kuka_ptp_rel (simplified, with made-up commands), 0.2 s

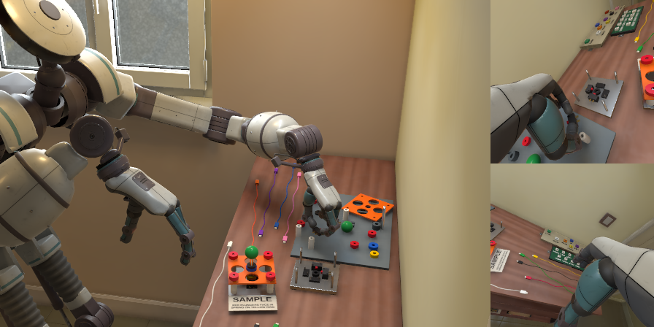R joints 83 65 -30 126 -112 98 -135, 618 -331 320, 0 0 -100, 100 0 0, 119, tips 21 -14 152, 30 130 154, 6 130 155. L joints 75 46 -45 98 61 -70 12, 797 220 77, -3 -5 -100, -89 45 0, 11, tips 25 -35 133, 26 -78 136, 9 -56 78. Torso joints 465. Base. Camera 1216 -1279 1059, -35 82 -45, 92 40 1

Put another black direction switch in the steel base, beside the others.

R: PTP_REL {A1 0.07, A2 -0.05, A3 -0.02, A4 0.02, A5 -0.01, A6 0.07, A7 0.03}
L: PTP_REL {A1 2.70, A2 -3.86, A3 -1.02, A4 -4.81, A5 8.98, A6 -1.77, A7 -16.22}
L: GRIP(0.0)
